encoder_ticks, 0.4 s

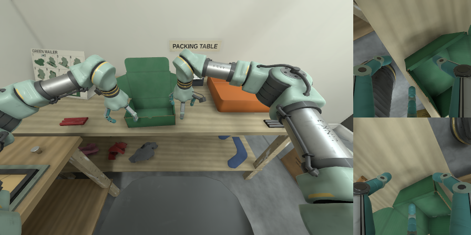R joints 100 15 -91 84 -126 105 100, 584 -28 91, 25 2 -97, -44 89 -9, 96, tips 0 -56 147, 49 28 146, -48 27 147. L joints 95 47 -82 107 -135 115 26, 534 245 86, 25 2 -97, 97 8 25, 95, tips 0 56 147, 48 -28 146, -48 -28 147. Torso joints 195. Base. Head 0 42. Camera 109 1 457, 74 0 -67, 0 -100 0
3188,2219,1015,3004,609,3239,3180,96,0,-56,147,49,28,146,-48,27,147,3127,2580,1111,3262,514,3353,2343,95,0,56,147,48,-28,146,-48,-28,147,195,0,0,2048,2047,2527

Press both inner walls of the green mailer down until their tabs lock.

3167,2226,1010,3011,598,3224,3189,96,0,-57,146,49,28,146,-49,27,146,3102,2588,1110,3267,506,3332,2351,96,0,55,146,48,-28,146,-48,-28,147,195,0,0,2048,2049,2527
